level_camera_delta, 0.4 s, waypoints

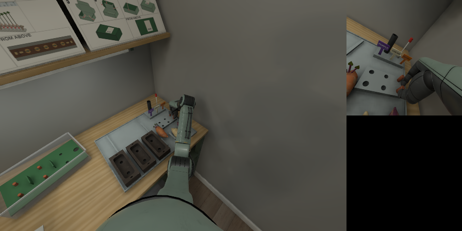R 4 684 680, -3 100 6, -40 -7 91, 2, tips 20 40 149, 21 70 150, 8 52 89, -13 48 79. Base. Camera 748, 0 71 70, 100 0 0

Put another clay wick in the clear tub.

R500484500500500500498t501510497i502490497m500500493r500500494 B500500500
